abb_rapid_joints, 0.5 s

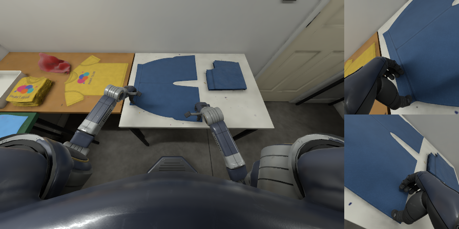R joints -65 -13 47 109 -4 -65 22, 433 -157 829, 0 0 -100, 100 -1 0, 54, tips 14 13 124, 21 81 125, 4 81 125, -12 82 122, -27 84 109. L joints 62 38 -83 86 24 -56 23, 553 255 830, 0 0 -100, -100 1 0, 54, tips 15 -13 124, 21 -81 125, 4 -81 125, -12 -82 122, -27 -84 109. Torso joints 633. Base. Head 0 63. Camera 112 1 1475, 44 0 -90, 0 -100 0
T_ROB_R: MoveAbsJ [-64.6,-12.6,47.1,109.4,-4.1,-65.1,22.0], vmax, fine, tool0;
T_ROB_R: g_MoveTo 53.6;
T_ROB_R: Set_thumb [14.5,12.7,124.2];
T_ROB_R: Set_index [21.0,81.0,125.3];
T_ROB_R: Set_middle [4.0,81.5,125.4];
T_ROB_R: Set_ring [-12.4,82.3,121.7];
T_ROB_R: Set_little [-27.4,83.6,109.0];
T_ROB_L: MoveAbsJ [62.3,38.4,-82.8,86.2,23.9,-56.0,23.3], vmax, fine, tool0;
T_ROB_L: g_MoveTo 53.5;
T_ROB_L: Set_thumb [14.6,-12.7,124.2];
T_ROB_L: Set_index [21.0,-81.0,125.3];
T_ROB_L: Set_middle [4.1,-81.4,125.4];
T_ROB_L: Set_ring [-12.4,-82.3,121.7];
T_ROB_L: Set_little [-27.5,-84.1,109.4];
Set_torso [633.4];
Set_base [0.0,0.0,0.0];
Set_head [0.0,63.0];

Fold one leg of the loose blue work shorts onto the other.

T_ROB_R: MoveAbsJ [-64.5,-13.3,46.1,107.4,-4.5,-62.7,23.3], vmax, fine, tool0;
T_ROB_R: g_MoveTo 53.7;
T_ROB_R: Set_thumb [14.6,12.4,124.2];
T_ROB_R: Set_index [21.0,80.9,125.7];
T_ROB_R: Set_middle [4.0,81.1,124.9];
T_ROB_R: Set_ring [-12.5,82.9,121.7];
T_ROB_R: Set_little [-27.4,83.5,109.2];
T_ROB_L: MoveAbsJ [62.3,37.3,-83.1,84.4,23.1,-54.1,22.9], vmax, fine, tool0;
T_ROB_L: g_MoveTo 53.7;
T_ROB_L: Set_thumb [14.7,-12.5,124.2];
T_ROB_L: Set_index [20.9,-80.9,125.7];
T_ROB_L: Set_middle [4.1,-81.1,124.9];
T_ROB_L: Set_ring [-12.5,-83.0,121.6];
T_ROB_L: Set_little [-27.4,-83.9,109.4];
Set_base [-0.1,0.1,0.0];
